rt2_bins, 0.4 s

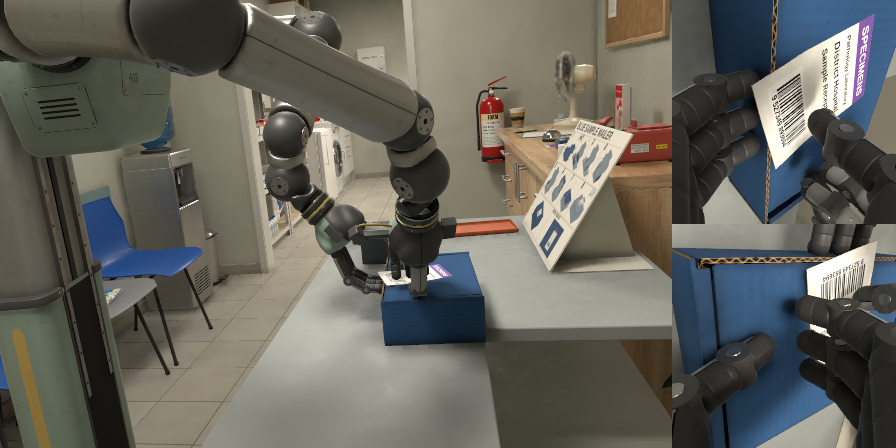R 550 -114 95, -5 59 -81, -7 80 59, 13, tips 0 -15 143, 23 16 146, 0 16 146, -23 17 147. L 509 -35 84, 65 -6 -76, 75 -7 66, 30, tips 0 25 145, 23 -23 147, 0 -23 147, -23 -23 147. Base. Camera 500 -980 393, -7 97 -22, 99 5 -10

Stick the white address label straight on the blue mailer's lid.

0 128 128 128 128 128 128 184 128 127 128 128 128 128 128 128 128 128 128 128 128 128 136 128 128 128 194 128 128 128 128 128 128 128 128 128 128 128 128 128 128 128
